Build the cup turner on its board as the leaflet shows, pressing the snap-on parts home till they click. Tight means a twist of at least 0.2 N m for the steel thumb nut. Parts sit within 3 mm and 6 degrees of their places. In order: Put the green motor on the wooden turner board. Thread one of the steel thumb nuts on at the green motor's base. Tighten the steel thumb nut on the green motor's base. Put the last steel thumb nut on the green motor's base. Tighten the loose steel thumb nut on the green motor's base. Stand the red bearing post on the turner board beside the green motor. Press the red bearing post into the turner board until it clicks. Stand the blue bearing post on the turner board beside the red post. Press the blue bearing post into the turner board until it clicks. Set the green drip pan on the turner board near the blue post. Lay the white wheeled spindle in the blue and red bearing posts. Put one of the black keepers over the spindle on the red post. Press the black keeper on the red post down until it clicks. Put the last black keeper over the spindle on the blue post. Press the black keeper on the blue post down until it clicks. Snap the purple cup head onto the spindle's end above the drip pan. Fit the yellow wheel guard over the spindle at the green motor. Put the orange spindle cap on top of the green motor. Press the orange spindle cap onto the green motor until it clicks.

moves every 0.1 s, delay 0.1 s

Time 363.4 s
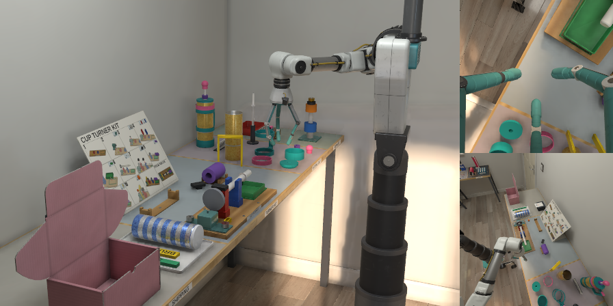C517 R542671847500600501408500540048t500470700i527515699m473515699e628600876

hold
hold
hold
hold
R499496498500502500500
R496493498500505500500
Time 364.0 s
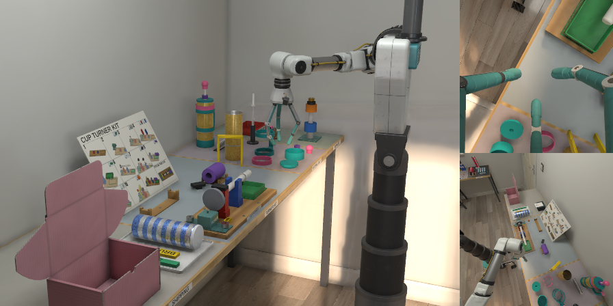C517 R542671848500600500409500540048t500470700i527515699m473515699e629599876

R489488498500512500500
R480485497500519500500
R468484496500528500500
R457486495500534500500
R449491495501538500500
